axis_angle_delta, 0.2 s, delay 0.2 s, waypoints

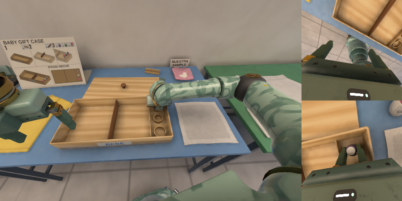R 518 -172 43, 45 -11 -89, -24 -97 0, 29. L 380 198 232, 1 0 -100, -1 -100 0, 110. Base. Head -18 48. Camera 173 -24 496, 64 -21 -74, -31 -95 0

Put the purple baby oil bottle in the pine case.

right position: 0.0 0.0 -0.1; rotation: 0.97 -0.07 -0.21 0.4; gripper: 4.2
left position: -0.1 0.0 0.0; rotation: -0.01 0.67 0.74 0.7
base: 0.0 0.1 -0.1
head: -0.3 0.1
